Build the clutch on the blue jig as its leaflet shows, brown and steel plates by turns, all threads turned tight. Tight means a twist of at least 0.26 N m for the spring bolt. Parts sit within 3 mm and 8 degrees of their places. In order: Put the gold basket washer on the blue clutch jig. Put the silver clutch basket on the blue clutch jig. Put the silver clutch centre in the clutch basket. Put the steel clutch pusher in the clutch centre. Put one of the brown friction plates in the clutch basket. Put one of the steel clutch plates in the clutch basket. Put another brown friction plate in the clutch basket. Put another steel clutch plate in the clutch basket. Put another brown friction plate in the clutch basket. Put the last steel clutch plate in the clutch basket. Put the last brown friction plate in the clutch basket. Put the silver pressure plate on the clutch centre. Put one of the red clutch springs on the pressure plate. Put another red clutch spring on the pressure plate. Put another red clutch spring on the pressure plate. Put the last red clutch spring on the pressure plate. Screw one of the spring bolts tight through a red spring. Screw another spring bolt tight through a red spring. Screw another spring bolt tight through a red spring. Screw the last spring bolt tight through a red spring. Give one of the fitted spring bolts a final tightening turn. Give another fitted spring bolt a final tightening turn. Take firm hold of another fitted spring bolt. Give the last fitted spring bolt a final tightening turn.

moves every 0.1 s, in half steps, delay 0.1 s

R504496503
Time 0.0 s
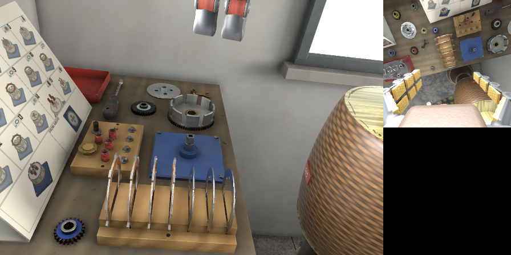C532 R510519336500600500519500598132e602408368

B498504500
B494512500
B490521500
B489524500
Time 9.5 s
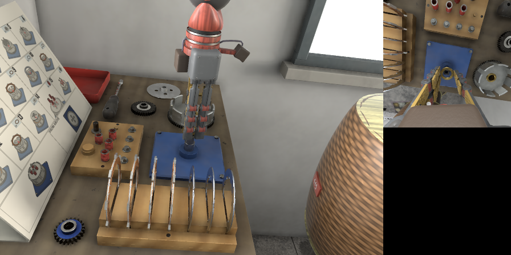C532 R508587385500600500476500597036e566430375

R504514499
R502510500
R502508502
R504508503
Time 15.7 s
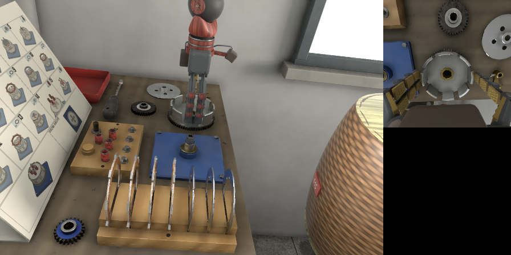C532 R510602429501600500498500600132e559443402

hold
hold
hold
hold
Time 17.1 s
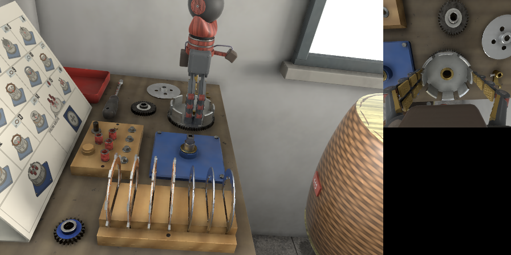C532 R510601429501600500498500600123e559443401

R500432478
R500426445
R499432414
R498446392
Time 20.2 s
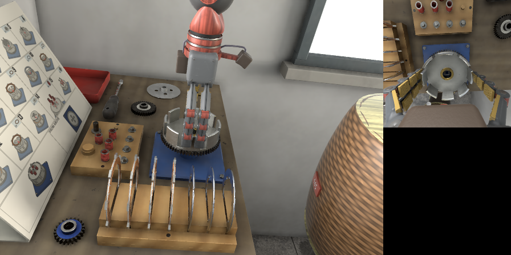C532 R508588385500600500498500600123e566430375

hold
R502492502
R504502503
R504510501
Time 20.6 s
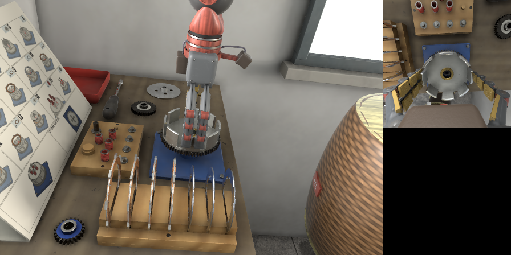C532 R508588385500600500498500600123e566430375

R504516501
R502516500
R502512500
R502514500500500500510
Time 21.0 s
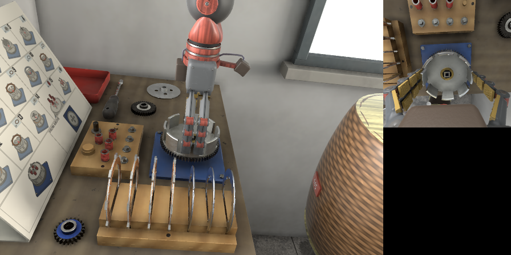C532 R509593385500600500498500600123e562433376

hold
R502498502
hold
hold
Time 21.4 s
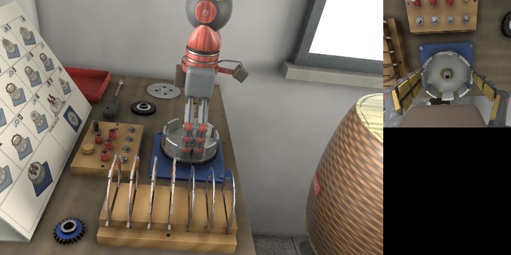C532 R508595385500600500498500600124e561434376

hold
hold
hold
R504478501
R502456498500500500460
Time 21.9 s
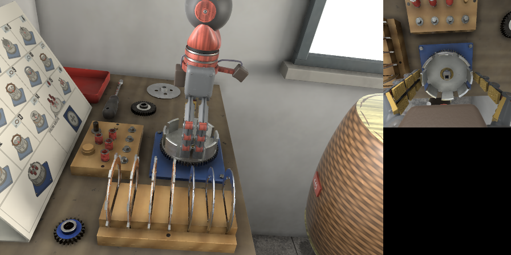C532 R508595385500600500498500600132e561434376

R498432491500500500460
R493422480500498500460
R486412465500496500500
R477408449498496500460
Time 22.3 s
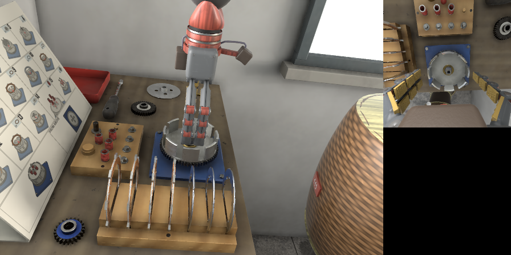C532 R507581382500600501497499600123e571426372

R463428422498494500460
R451454402498490500464
R444480384500488498500
R441492379500490500500
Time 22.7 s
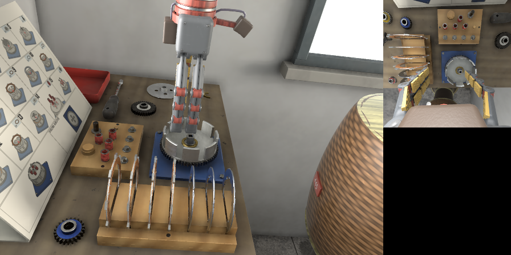C532 R501569369500600500492500600092e573423366

R441500377498490500500
R443498378496488499500
R443498378498488502500
R441498377498488502500
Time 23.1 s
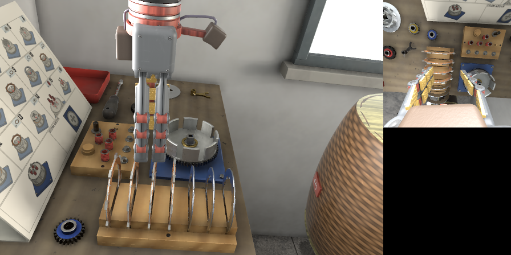C532 R486568340501600501483499599075e563429353

R441496377498488502500
R443498380498490502500
R449498391498490502500
R457500405498492502500
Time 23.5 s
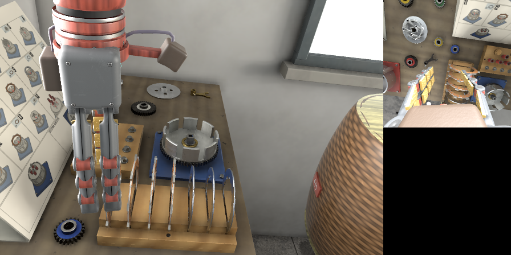C532 R476568318500600501477499597075e556435343

R465500426498492502500
R470506444498494502500
R463524446498494502500
R454544443498494500500
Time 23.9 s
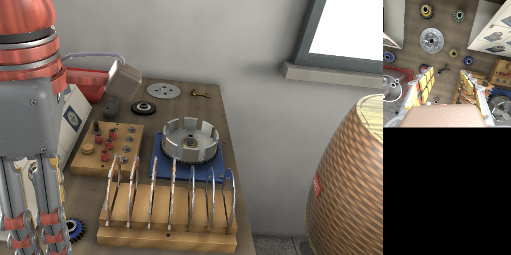C532 R467569302500600501472499596075e550442335

R445560435498492500500
R441560432498492502500
R448554442498494502500
R460540454499496504500
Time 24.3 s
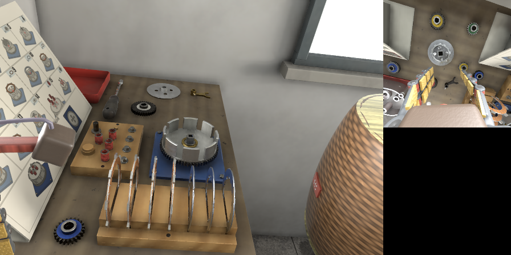C532 R455582287501600500466500594075e538462325

R473526469499496504500
R485514481
R493504493
hold
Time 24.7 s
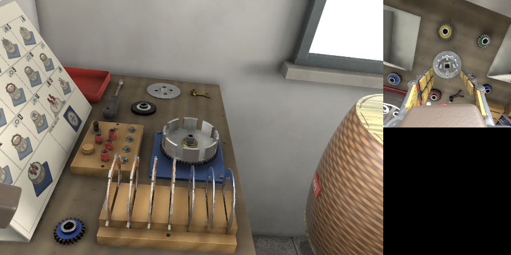C532 R449588281500600501464500593075e535469322

R502496500
hold
hold
hold
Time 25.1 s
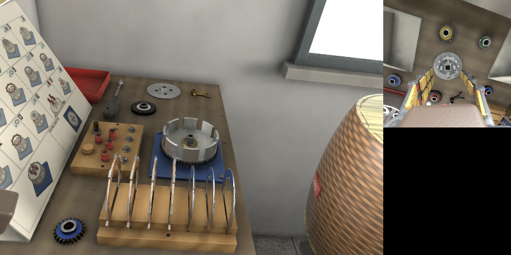C532 R449588280500600500464500593075e535469322

hold
R504494503
hold
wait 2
R501504504
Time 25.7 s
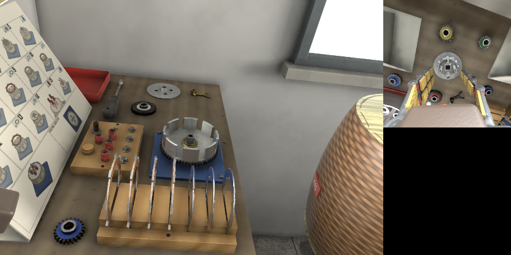C532 R449588281500600500464500593075e535469322

R501510506
R501514506498502500500
R501514504
R503514505
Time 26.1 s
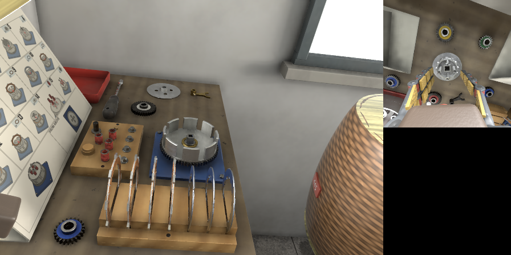C532 R449591281500600500465501594075e534471322

R504514503
R504514503
R504514503
R502512502
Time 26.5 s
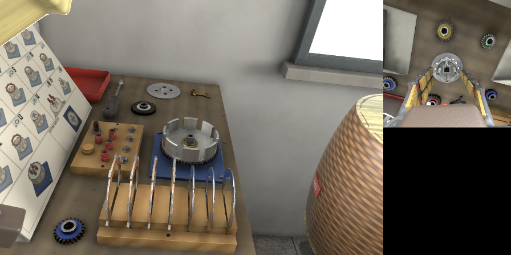C532 R449594281500600500465501594075e533472322

R502510502
hold
hold
hold
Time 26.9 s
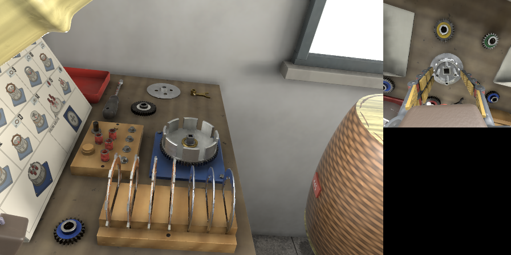C532 R449597282500600500465501594075e533474322

R504496501500500500471
hold
hold
hold
hold
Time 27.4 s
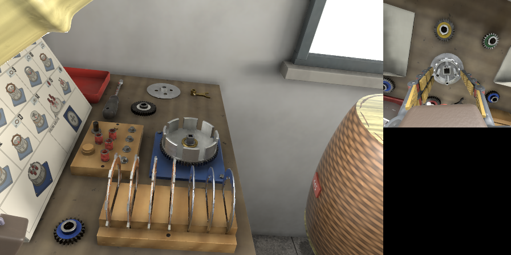C532 R449597281500600500465500594070e533474321

hold
hold
R502496502
hold
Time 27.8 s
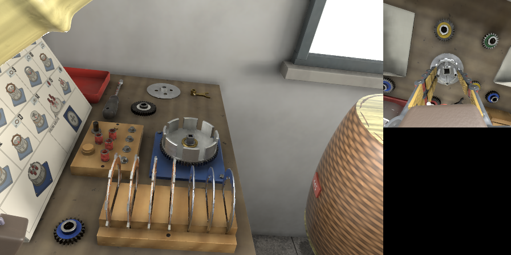C532 R449597281500600500465500594056e533474322

hold
hold
hold
R504482503
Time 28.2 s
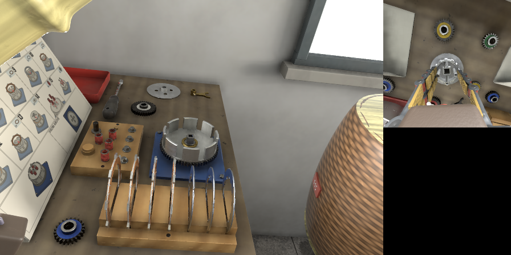C532 R449596282500600500465500594055e533474322

R504464503
R508438512
R519420528500502500500
R536410557500506500500
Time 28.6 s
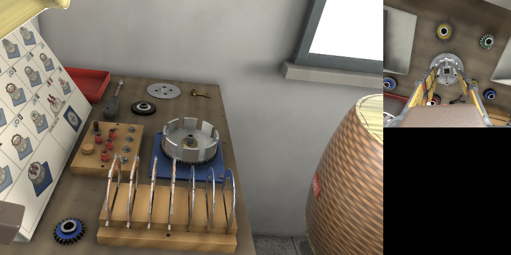C532 R449589283500600500465500594055e536466324

R550406584500508500500
R559408600500510498500
R562414605500510498500
R565426610502510498500
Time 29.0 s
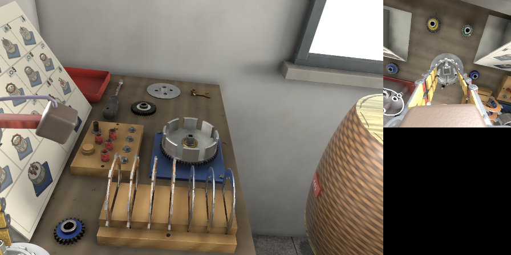C532 R458573297499600499470501595055e544450333

R566440614502510498500
R569464621503510496500
R571484623500510498500
R574496628500512498500
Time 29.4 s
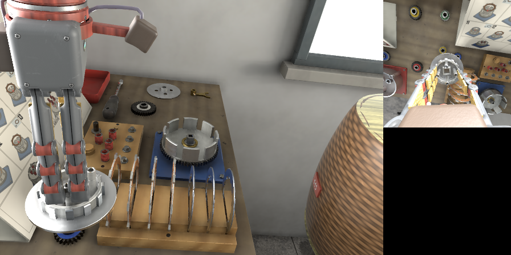C532 R471562320499600499477501597055e557434345

R574496628502512498500
R574496628502512498500
R574496628502512498500
R574500628502510498500
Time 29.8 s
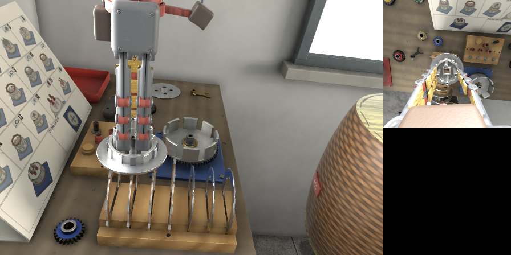C532 R487562349500600499486501599055e570424360

R573506625502510498500
R568528616502510498500
R558546602502510498500
R548554582502508498500
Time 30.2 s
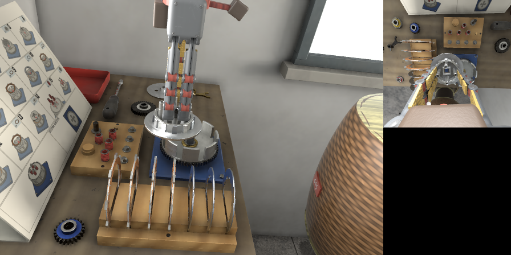C532 R501565373500600499493501600055e576422369

R537546564502506500500
R526534545
R519520530500502500500
R512508514
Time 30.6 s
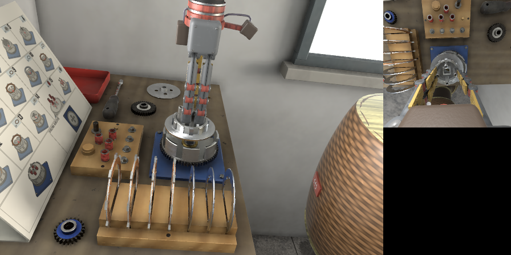C532 R508574385500600500497500600055e575424374

hold
hold
R500496502
hold
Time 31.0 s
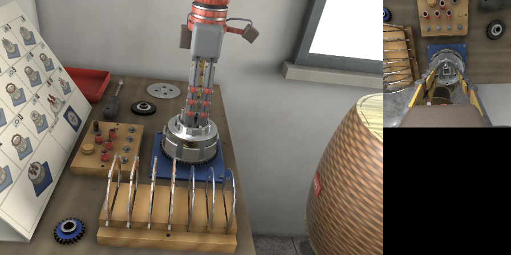C532 R509575386500600499497501600055e574424374

R502504502
R502512500502502500500
R502518500
R500516500500502500500
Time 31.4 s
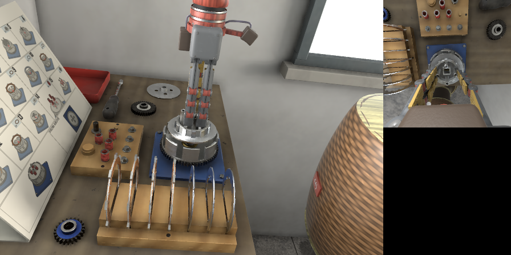C532 R509577386500600500498500600055e573425374

R502514502
R502510502
R504508503
R502506500
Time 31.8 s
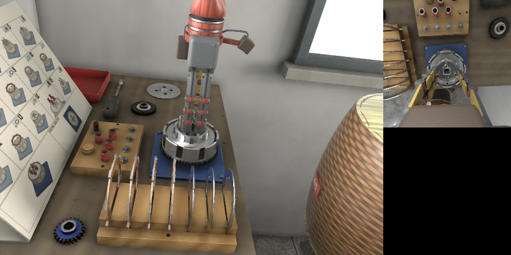C532 R508581386501600500499500600055e570427375

hold
hold
hold
hold
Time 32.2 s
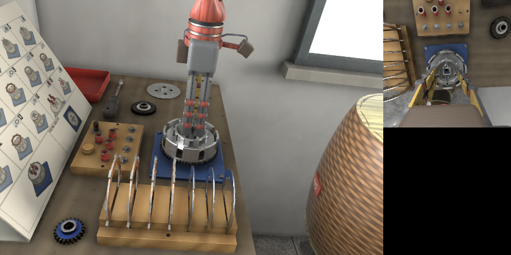C532 R508582386501600500499500600055e569428375

R504498503
R502502502
R502506502
R502506500
R502504500
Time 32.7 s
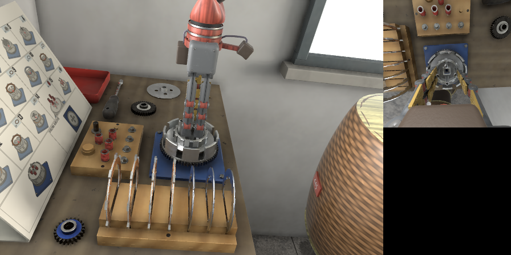C532 R508583386501600500499500600055e569428375

R502504500500500500513
hold
hold
hold
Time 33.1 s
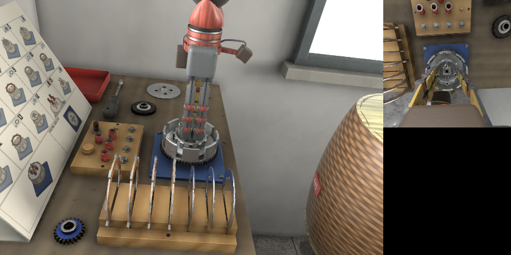C532 R508585386501600500499500600055e568429375

hold
hold
R504498503
hold
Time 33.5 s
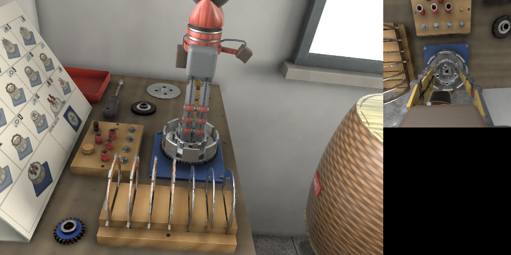C532 R508585385501600500499500600068e568429375

hold
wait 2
R502476500
R500456502500500502460
R481454505500500502460
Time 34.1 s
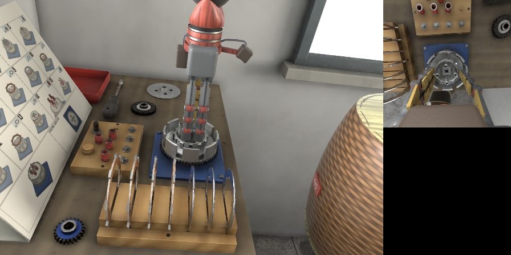C532 R508584386501600500499500600068e568429375

R458470509500500500460
R418486513
R387494516500500500460
R373500517500500500463
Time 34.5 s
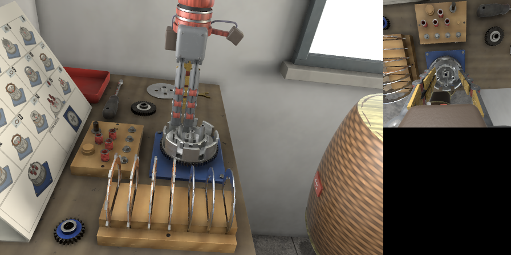C532 R496577387500600500499500600055e563431376

R368502519
R377510518
R389518516
R408522514501498504500
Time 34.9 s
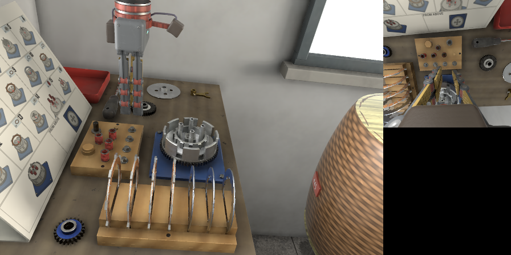C532 R472579390501600500499500600024e551440377

R424518513
R450510509
R470504507500500502500
R487500504
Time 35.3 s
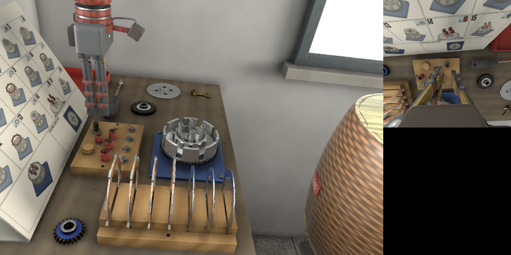C532 R455584393500600500498500600022e539451379

hold
hold
hold
R504504501
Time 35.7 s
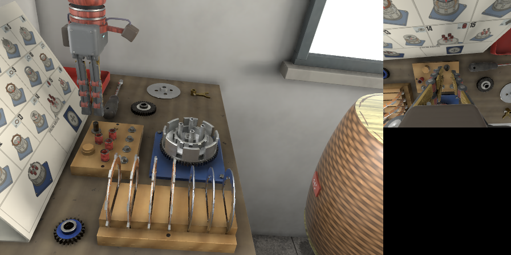C532 R454584393500600500498500600022e539452379

R504510501
R504514501
R502514502
R502514502
